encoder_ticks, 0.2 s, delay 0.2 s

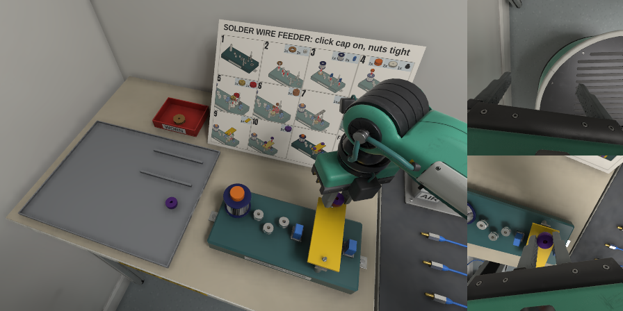R joints 77 59 -79 113 -97 93 -150, 527 -302 985, 0 0 -100, 39 -92 0, 26. L joints -32 8 -10 85 0 -43 1, 185 246 433, 16 -1 -99, -20 -98 -2, 110. Torso joints 666. Camera 262 -185 1434, 58 16 -80, 22 -97 -3
2921,2722,1154,3335,949,3101,342,26,1683,2143,1935,3020,2050,1554,2062,110,666

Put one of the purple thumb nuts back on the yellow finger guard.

2921,2719,1155,3336,949,3101,346,0,1682,2143,1935,3020,2050,1554,2062,110,666
